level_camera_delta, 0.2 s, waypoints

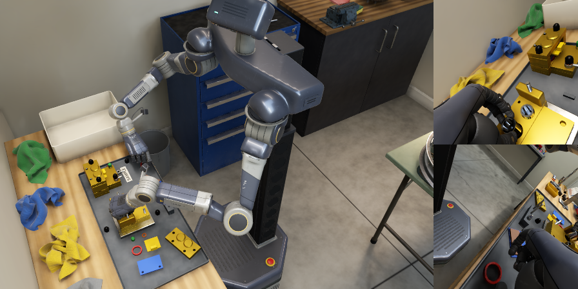R -313 1233 1139, 0 100 0, 63 0 -78, 28, tips 16 17 106, 16 77 107, 6 44 75, -10 40 66, -22 39 59. L -329 1183 844, 1 98 21, 100 -1 -2, 18, tips 15 -30 124, 24 -62 126, 5 -62 125, -10 -42 56, -22 -42 51. Base. Camera 1272, 0 71 71, 100 0 0

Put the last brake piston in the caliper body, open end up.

R501514502500500500499t500500500i500500500m500500500r500500500l500500500 L500505502498499505485t504473489i497516494m500513494r500500500l501501501 B500500500
